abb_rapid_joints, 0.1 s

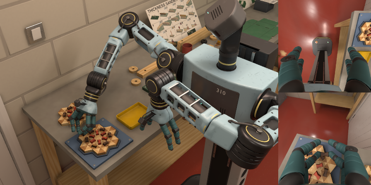R joints 33 110 -55 125 -100 23 -74, 456 -399 101, 65 16 -75, 25 -97 1, 17, tips 19 -17 131, 19 16 131, -19 17 131, -19 -17 131. L joints 105 9 -80 100 -73 99 4, 345 -51 245, 0 0 -100, 0 -100 0, 112, tips 19 66 131, 19 -66 131, -19 -66 131, -19 66 131. Torso joints 683. Base. Camera 895 444 1001, -54 -58 -61, -71 70 -3
T_ROB_R: MoveAbsJ [32.7,109.7,-55.1,125.2,-99.9,22.6,-74.4], vmax, fine, tool0;
T_ROB_R: g_MoveTo 16.9;
T_ROB_R: Set_thumb [18.6,-16.8,130.9];
T_ROB_R: Set_index [18.6,16.4,130.9];
T_ROB_R: Set_middle [-18.6,17.1,131.3];
T_ROB_R: Set_ring [-18.6,-17.1,131.2];
T_ROB_L: MoveAbsJ [105.1,8.8,-79.8,99.5,-73.0,99.5,3.5], vmax, fine, tool0;
T_ROB_L: g_MoveTo 111.7;
T_ROB_L: Set_thumb [18.6,66.1,131.0];
T_ROB_L: Set_index [18.6,-66.1,131.0];
T_ROB_L: Set_middle [-18.6,-66.1,131.0];
T_ROB_L: Set_ring [-18.6,66.2,131.0];
Set_torso [683.0];
Set_base [0.0,0.0,0.0];

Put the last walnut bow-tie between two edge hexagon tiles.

T_ROB_R: MoveAbsJ [34.5,106.8,-56.7,126.5,-90.2,23.2,-91.1], vmax, fine, tool0;
T_ROB_R: Set_thumb [18.6,-16.1,131.3];
T_ROB_R: Set_index [18.6,16.3,130.9];
T_ROB_R: Set_middle [-18.6,10.3,129.3];
T_ROB_R: Set_ring [-18.6,-11.0,129.1];
T_ROB_L: MoveAbsJ [105.0,8.8,-79.9,99.6,-73.1,99.4,3.5], vmax, fine, tool0;
Set_torso [684.1];
Set_base [-0.1,0.0,0.0];
